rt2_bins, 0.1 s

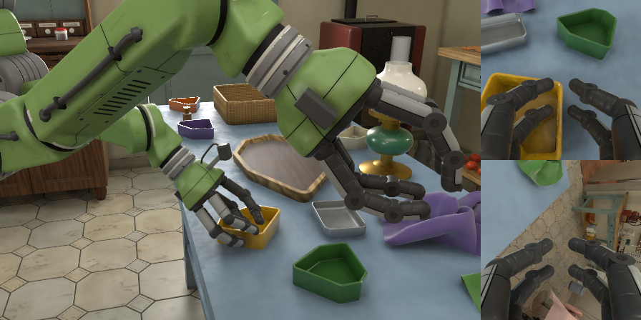R 556 -473 278, 70 -40 -59, 54 -26 80, 17, tips 18 -16 147, 18 17 147, -18 17 147, -18 -16 147. L 491 -122 39, 65 -38 -66, -50 -86 0, 16, tips 18 16 146, 18 -16 146, -18 -16 147, -18 16 147. Base. Camera 315 -772 444, 22 90 -38, 97 -25 -1

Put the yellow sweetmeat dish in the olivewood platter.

0 128 128 128 128 128 128 222 128 128 128 128 128 128 128 128 128 128 128 128 128 128 128 128 128 128 237 128 126 128 128 130 128 128 130 128 128 126 128 128 128 128
